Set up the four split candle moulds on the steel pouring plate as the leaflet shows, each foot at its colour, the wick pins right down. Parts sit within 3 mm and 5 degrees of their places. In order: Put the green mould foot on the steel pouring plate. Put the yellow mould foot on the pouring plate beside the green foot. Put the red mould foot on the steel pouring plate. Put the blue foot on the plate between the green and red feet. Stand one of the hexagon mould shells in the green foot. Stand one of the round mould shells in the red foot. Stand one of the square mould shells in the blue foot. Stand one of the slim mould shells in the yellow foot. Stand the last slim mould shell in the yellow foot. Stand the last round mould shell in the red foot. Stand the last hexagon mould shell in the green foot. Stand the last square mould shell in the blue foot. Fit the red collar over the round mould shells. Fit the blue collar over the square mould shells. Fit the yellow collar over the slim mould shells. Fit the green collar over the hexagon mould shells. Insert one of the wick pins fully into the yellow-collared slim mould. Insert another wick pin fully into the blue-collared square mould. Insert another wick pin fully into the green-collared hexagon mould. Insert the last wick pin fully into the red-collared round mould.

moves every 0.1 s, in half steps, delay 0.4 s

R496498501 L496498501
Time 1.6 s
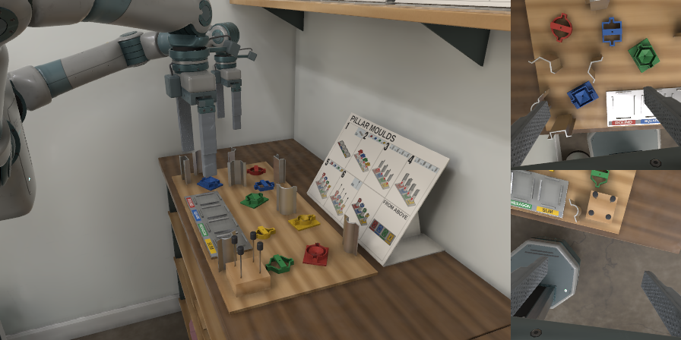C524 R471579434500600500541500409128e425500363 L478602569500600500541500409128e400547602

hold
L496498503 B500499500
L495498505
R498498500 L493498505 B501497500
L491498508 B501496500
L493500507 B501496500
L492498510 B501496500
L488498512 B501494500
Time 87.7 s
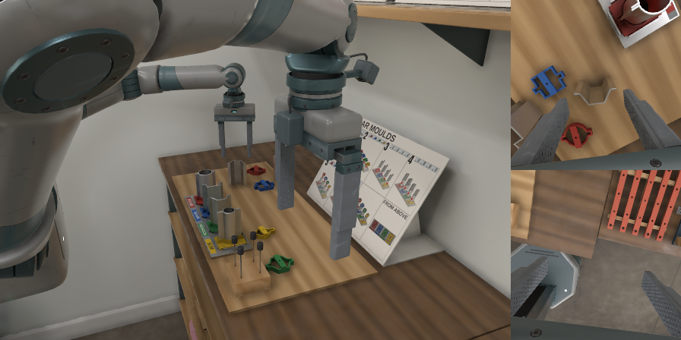C524 R516579371500600500541500409128e471501300 L483633572500600500400500506075e398568572

L500546498
L498534498
hold
hold
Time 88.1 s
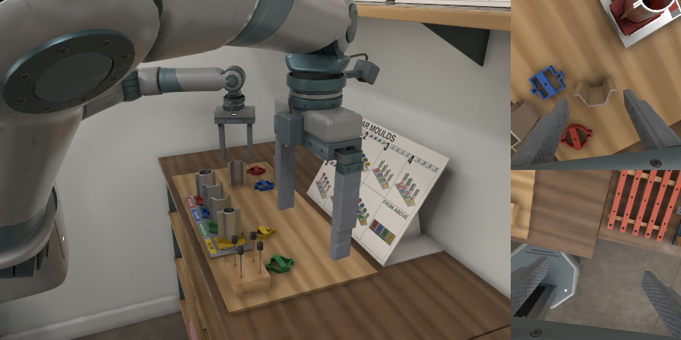C524 R516579371500600500541500409128e471501300 L483637572500600500400500506075e398570572

hold
hold
hold
L498498500
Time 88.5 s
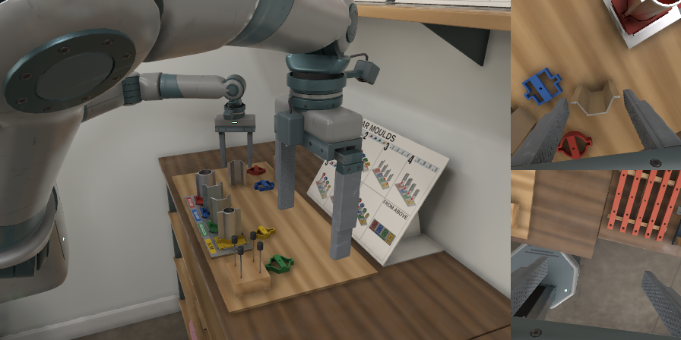C524 R516579371500600500541500409128e471501300 L483642572500600500400500506075e398572572

hold
L498498500
hold
hold
L498498498500500500477
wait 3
L497482496
L496454491e506480499
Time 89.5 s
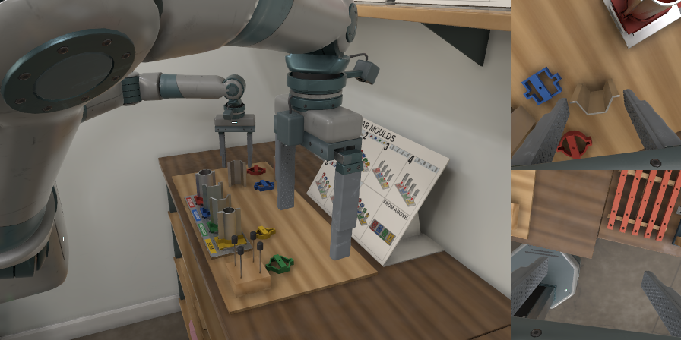C524 R516579371500600500541500409128e471501300 L483642572500600500400500506062e398572572

Re505494503 L495426474500496500500e502466500
L491410451500492500500e500456498
Re505502503 L486410425500486500500e502462498
L483418406500484500500e504468497
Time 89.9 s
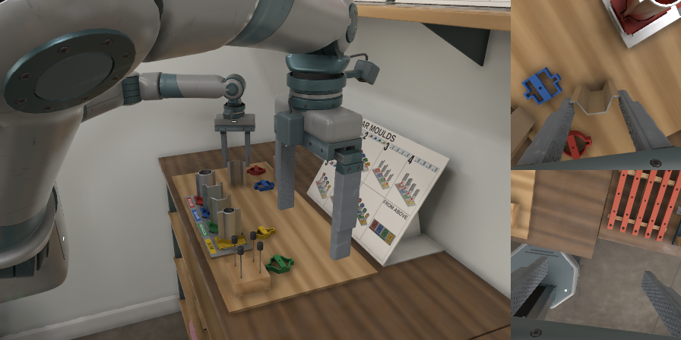C524 R517579371500600500541500409128e471501300 L483637572500600500400500506061e398571572

L481430394498482500500e508474497
L477446386498480502500e517474493
L479454382498480502500
L478458378498480502500
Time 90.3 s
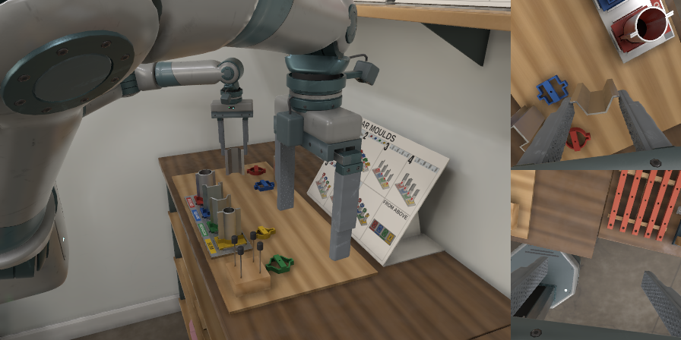C524 R516579371500600500541500409128e471500300 L481622558501600501400501498061e397564572

L477464376498478500500
L477468376498478500500
L476478376498478500500
L476488378498480500500e547480479
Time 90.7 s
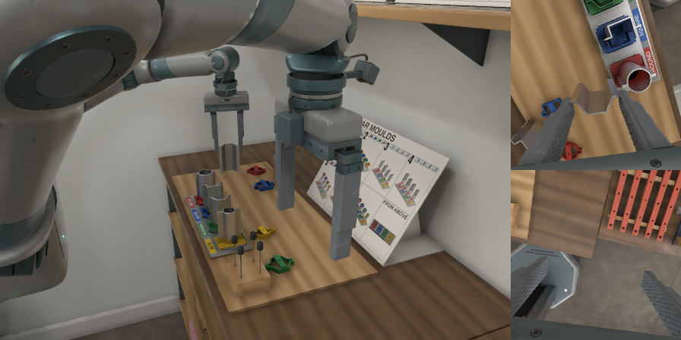C524 R516579371500600500541500409128e471501300 L477614538500600501401500485061e399559571

L480506392498482500500e547488479
L485530417498486500500e542504482
L489562449498490502500e529524491
L494590477
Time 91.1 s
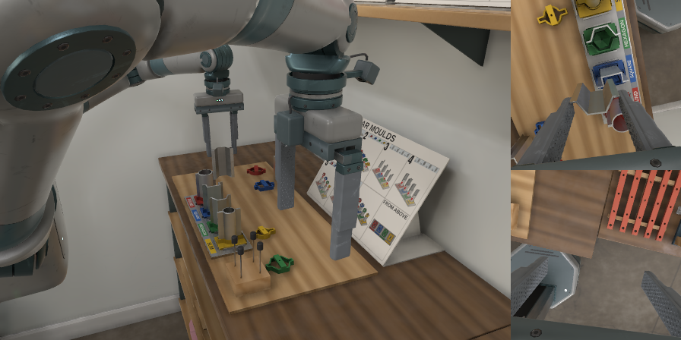C524 R516579371500600500541500409128e471500300 L474611518501600501404501474061e406556568

L497598492
L496588499
L496560501
L498530498
